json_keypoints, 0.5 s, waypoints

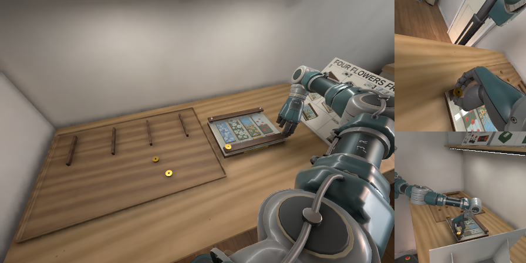R 248 -644 73, -1 0 -100, -40 92 0, 19, tips 15 28 124, 24 62 125, 6 62 125, -10 43 56, -22 42 51. Base. Head -38 46. Camera 115 -57 558, 55 -42 -72, -61 -79 0
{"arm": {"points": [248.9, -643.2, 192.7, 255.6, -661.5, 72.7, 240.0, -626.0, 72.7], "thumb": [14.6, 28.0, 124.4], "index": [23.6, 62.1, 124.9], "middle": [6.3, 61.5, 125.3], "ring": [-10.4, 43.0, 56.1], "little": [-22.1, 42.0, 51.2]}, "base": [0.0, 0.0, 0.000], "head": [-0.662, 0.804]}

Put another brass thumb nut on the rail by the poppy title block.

{"arm": {"points": [247.7, -645.2, 188.7, 251.3, -656.3, 68.7, 241.9, -634.3, 68.8], "thumb": [16.6, 41.0, 121.4], "index": [22.6, 58.1, 123.9], "middle": [6.3, 56.5, 123.3], "ring": [-9.8, 41.9, 56.4], "little": [-21.7, 41.9, 51.1]}, "base": [-0.1, -0.1, -0.001]}
